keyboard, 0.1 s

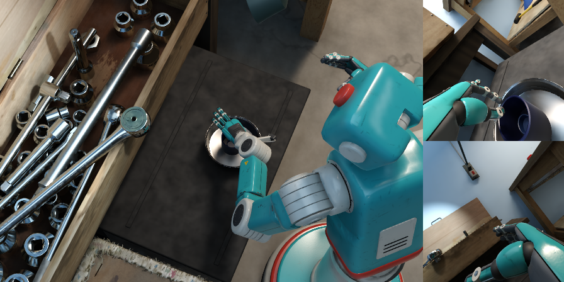R 285 1319 750, -91 -13 -39, -37 -17 91, 63, tips 10 -8 81, 14 69 82, 3 70 83, -8 70 80, -19 69 68. L 73 1601 734, -12 97 22, 47 26 -84, 33, tips 9 -27 82, 14 -40 83, 3 -101 68, -12 -95 65, -26 -81 57. Camera 1996, 1 91 40, 100 -1 0

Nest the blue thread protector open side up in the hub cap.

L> a1 r7 s1 z14 thumb 0 11 0 index 0 -7 0 middle 0 11 2 ring 1 8 2 little 3 5 3
